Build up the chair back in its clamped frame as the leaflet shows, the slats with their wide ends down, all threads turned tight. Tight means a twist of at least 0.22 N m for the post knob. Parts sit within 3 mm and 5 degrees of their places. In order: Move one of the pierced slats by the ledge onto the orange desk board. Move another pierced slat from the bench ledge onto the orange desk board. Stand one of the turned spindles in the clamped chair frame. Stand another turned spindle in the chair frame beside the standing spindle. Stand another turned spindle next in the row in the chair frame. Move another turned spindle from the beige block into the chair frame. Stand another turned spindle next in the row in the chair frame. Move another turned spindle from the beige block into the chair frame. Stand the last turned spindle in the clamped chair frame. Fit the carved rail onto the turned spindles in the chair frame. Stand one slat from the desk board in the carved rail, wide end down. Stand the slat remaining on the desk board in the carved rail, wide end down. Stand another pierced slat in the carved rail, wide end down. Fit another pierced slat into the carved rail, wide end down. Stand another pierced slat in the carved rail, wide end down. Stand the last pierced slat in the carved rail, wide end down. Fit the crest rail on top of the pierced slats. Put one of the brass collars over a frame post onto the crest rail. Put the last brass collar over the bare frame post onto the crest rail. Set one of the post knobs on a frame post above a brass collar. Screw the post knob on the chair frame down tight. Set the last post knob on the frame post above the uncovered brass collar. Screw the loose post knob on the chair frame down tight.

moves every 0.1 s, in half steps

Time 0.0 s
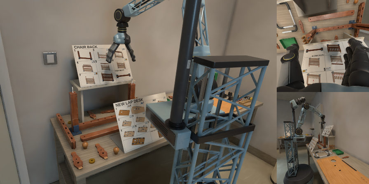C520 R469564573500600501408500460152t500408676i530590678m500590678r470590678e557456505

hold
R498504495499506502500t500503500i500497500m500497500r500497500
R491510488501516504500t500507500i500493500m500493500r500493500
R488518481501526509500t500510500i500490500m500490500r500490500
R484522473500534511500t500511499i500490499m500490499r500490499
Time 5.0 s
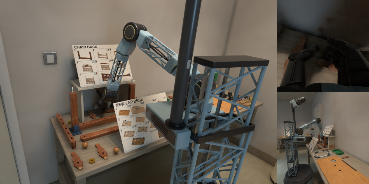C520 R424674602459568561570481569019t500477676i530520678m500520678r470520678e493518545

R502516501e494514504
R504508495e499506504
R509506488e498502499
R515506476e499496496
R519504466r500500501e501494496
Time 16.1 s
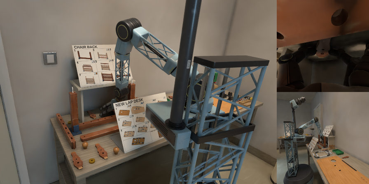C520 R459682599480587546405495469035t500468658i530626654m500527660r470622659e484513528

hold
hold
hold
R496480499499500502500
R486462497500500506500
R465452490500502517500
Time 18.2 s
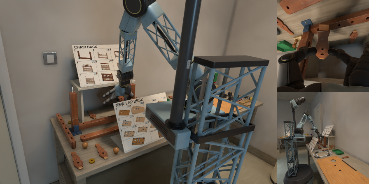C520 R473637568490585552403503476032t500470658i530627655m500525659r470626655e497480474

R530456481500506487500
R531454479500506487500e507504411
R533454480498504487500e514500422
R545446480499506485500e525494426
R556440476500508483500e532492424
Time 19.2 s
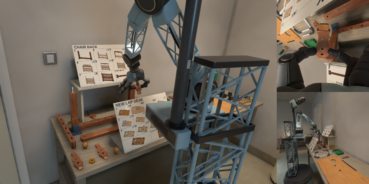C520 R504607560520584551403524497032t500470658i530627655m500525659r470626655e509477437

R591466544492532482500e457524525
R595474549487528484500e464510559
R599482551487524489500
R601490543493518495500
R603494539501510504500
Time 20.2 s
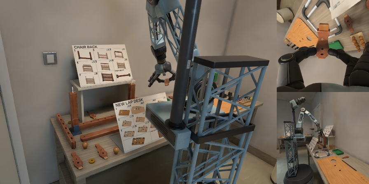C520 R556600584534587536406531513032t500470658i530627655m500525659r470626655e517466472

R564508540500494500500
R554514533502498501500
R549516529502498501500
R546522525501500503500
R539526523501504503500
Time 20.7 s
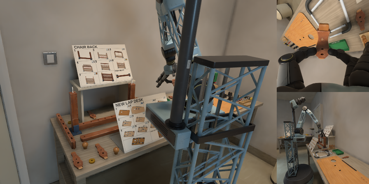C520 R572605593532588537405530510032t500470658i530627655m500525659r470626655e526463489

R534528519503506503500
R534528519503506503500
R536530517502506505500
R536530519502506505500
R536528519504508506500
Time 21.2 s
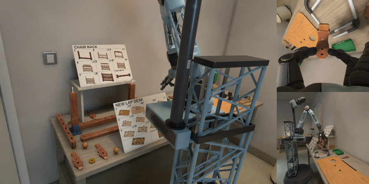C520 R581613598531588536405527516032t500470658i530627655m500525659r470626655e531464504

R536528517505508504500
R536530517503508503500
R537530520502508505500
R539530521504510506500
R540530519504510506500
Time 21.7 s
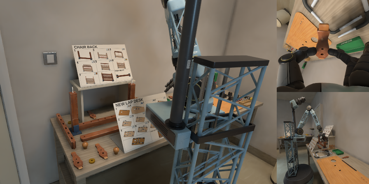C520 R592622603531588537406522525032t500470658i530627655m500525659r470626655e538466520

R537532520505510504500
R539534521505510504500
R539534521504510506500
R540534519504510506500
R546540521504512506500
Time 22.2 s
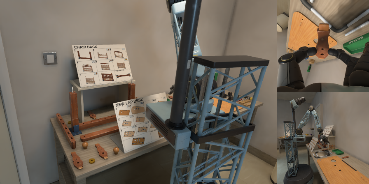C520 R602631609530588537408517535032t500470658i530627655m500525659r470626655e548471535

R550546527506514506500e544530565
R556550529506514506500e543538569
R560558533508516507500e549546575
R568566535508518507500e560552579
R574570537507518509500e570556577
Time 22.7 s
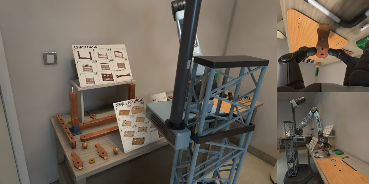C520 R618647617531587537414509550032t500470658i530627655m500525659r470626655e561482555

R574568537509520510500e577558570
R574566537510520508500e579558565
R574566537508520507500
R568562535508520507500
R561554531508518507500
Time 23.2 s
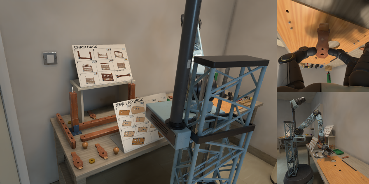C520 R638665628531587538425499566032t500470658i530627655m500525659r470626655e581499572

R552544527507514505500
R543540522505512504500
R525536513503508503500
R509534503
R502520501
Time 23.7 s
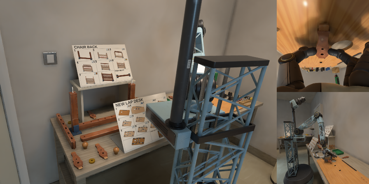C520 R647677633532587538431493573032t500470658i530627655m500525659r470626655e591509579

R498508499
hold
hold
hold
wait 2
R500504500
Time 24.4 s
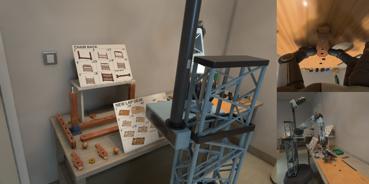C520 R647678632532587538431494572032t500470658i530627655m500525659r470626655e591510579

R500506500
R500508500
R500500500
hold
hold
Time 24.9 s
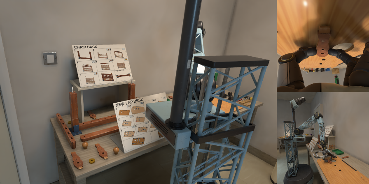C520 R647678632532587538431494572032t500470657i530627655m500525660r470626655e591510579

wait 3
Rt500505498m500492497r500501499
Rt500501500m500499500r500501500
Rt500499500m500501500r500499500
hold
Rt500498500m500502500r500502498
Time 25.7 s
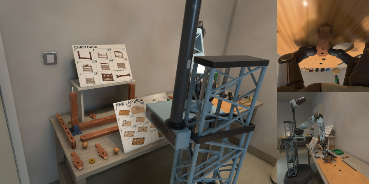C520 R647678633532587538431493572033t500470657i530627655m500526660r470621660e591510579

R500496500t500498500m500502500
R500478500t500494500m500505500
R494458498502502501500i500499501m500507500r500504497
R473448492504508506500
R451444489509514512500t500498501r500502498
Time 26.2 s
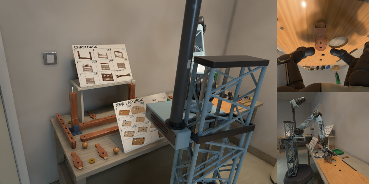C520 R643669632531587539434490575045t500464657i530626656m500533660r470625657e589503575

R430444483513518517500i500499501m500501500
R418444481514520520500t500500501
R414442479514518520500
R411442480512516519500
R412442479510516521500
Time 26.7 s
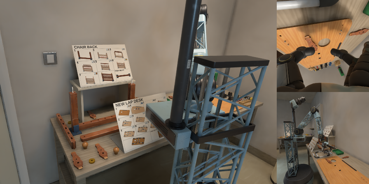C520 R621653626522586546452469582046t500464658i530625656m500534660r470625656e585486561

R414440479510516521500
R418438481510516521500
R415436482510516521500
R415436482510516521500
R418436481510516521500
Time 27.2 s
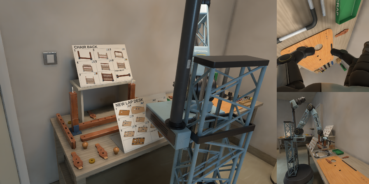C520 R597636621514585551473454584046t500464658i530625656m500534660r470625656e580471543

R418438481509516522500
R418438481507516522500
R417436483507516522500
R415436482507516522500
R417436483507516522500
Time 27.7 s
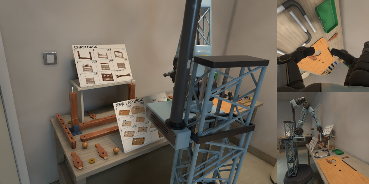C520 R574618616505582556497444583046t500464658i530625656m500534660r470625656e574461523

R418438481507516522500
R421438482505514521500e488476428
R427440484504512518500e497480433
R436448488503510516500e498484442
R447456489503508514500e498488452
